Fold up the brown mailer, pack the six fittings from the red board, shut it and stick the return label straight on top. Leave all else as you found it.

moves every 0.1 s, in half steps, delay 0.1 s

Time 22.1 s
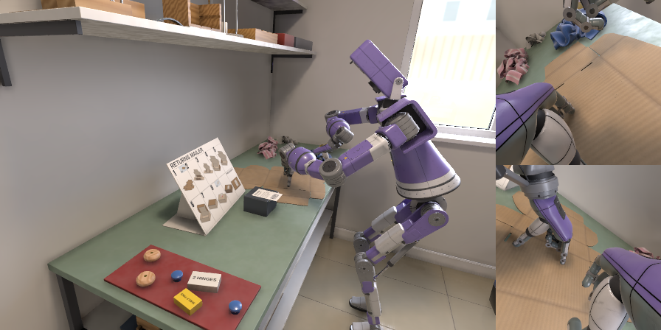C520 R599632609497600503414496551030t516516607i516578608m506544574r490540566e631579669 L561651603499600500477500403072t516512623i515394624m506456575r490460566e590605517

R496502501 Lt500484504
Lt499484504
R507524502498498501500
R523560501494494500500e525524511
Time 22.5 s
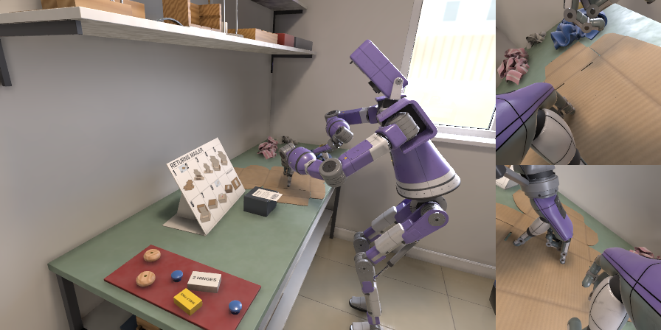C520 R599633609498600503414496551030t516516607i516578608m506544574r490540566e632580670 L561651603499600501477500403072t516512623i515395624m506456575r490460566e590605517

R532586502489490506500e544536519
R531596505484486516500e564542527 Lt498485503
R524576503484486516500e559534525
R513538502e532516515 Li500507502
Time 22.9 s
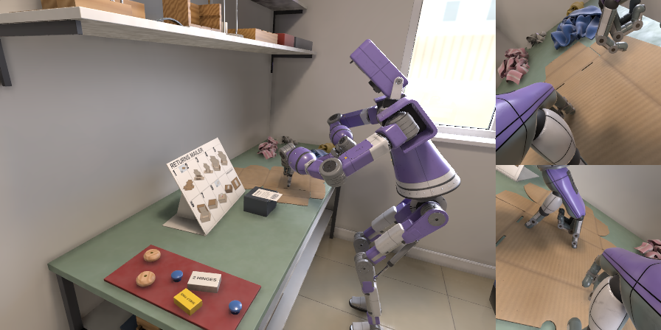C520 R605650609492599495410495544030t516516607i516578608m506544574r490540566e642587674 L561651603499600501477500403072t516513623i515395624m506456575r490460566e590605517

R500510500497498503500e510504505 Li500507502
Re503500501
R498502501
Lt498484504i500506502
